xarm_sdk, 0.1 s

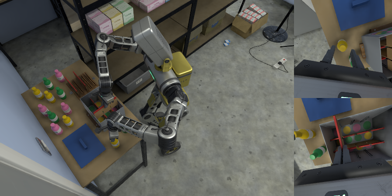R 437 15 177, 20 6 -98, 32 -95 0, 3. L 458 216 160, 20 -4 -98, -19 -98 0, 48. Base. Camera 423 713 1295, -19 -49 -85, -92 38 -2
right.set_servo_cartesian([436.5, 14.8, 177.2, 179.8, -12.2, 18.7])
right.set_gripper_position(22)
left.set_servo_cartesian([458.0, 215.8, 159.5, -179.9, -12.0, -11.0])
left.set_gripper_position(373)
base.move(0.0, 0.0, 0.0)

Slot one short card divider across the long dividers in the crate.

right.set_servo_cartesian([436.5, 14.8, 155.2, 179.8, -12.3, 18.7])
right.set_gripper_position(1)
base.move(-0.2, 0.0, 0.0)
